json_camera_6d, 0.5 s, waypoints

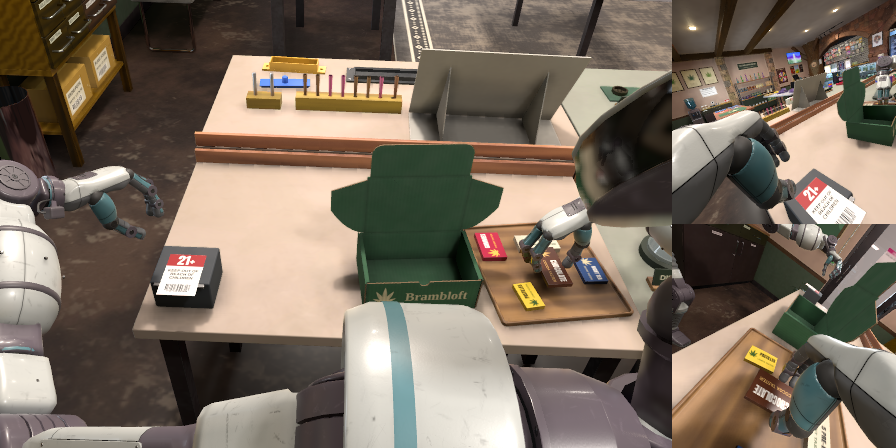R 472 83 1246, -2 76 65, -100 4 -7, 49, tips 21 21 153, 30 90 155, 6 91 155. L -366 -8 1094, 43 59 68, -42 80 -43, 32, tips 21 -32 153, 30 -84 155, 6 -84 154. Base. Camera 1686, 3 -76 -65
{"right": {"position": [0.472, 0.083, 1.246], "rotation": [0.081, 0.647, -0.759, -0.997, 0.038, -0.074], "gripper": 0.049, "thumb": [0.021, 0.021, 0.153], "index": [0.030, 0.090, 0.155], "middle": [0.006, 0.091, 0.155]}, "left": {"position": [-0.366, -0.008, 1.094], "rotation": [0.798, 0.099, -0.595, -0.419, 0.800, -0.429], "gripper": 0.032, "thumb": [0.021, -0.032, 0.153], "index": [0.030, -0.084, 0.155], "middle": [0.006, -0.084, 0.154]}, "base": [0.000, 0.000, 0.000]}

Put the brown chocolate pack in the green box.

{"right": {"position": [0.352, 0.036, 1.162], "rotation": [0.068, 0.796, -0.602, -0.996, 0.022, -0.083], "gripper": 0.034, "thumb": [0.022, 0.032, 0.152], "index": [0.030, 0.082, 0.154], "middle": [0.006, 0.089, 0.154]}, "left": {"position": [-0.366, -0.007, 1.094], "rotation": [0.798, 0.099, -0.595, -0.419, 0.800, -0.429], "gripper": 0.032, "thumb": [0.022, -0.032, 0.153], "index": [0.030, -0.084, 0.154], "middle": [0.006, -0.085, 0.154]}, "base": [0.000, 0.000, 0.000]}
